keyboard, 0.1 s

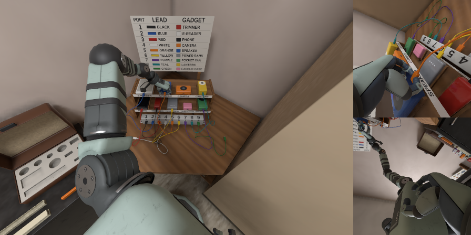R 104 528 -31, 1 -91 42, -94 14 32, 14, tips 15 21 91, 14 58 92, 6 36 62, -9 34 55. L -71 510 594, 2 97 24, -100 0 6, 3, tips 17 -28 91, 15 -48 92, 5 -38 53, -8 -37 46. Base. Head 39 52. Camera 1510, 0 78 62, 100 0 0

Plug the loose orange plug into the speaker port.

L> s1 x3 thumb -1 8 7 index -2 -8 8
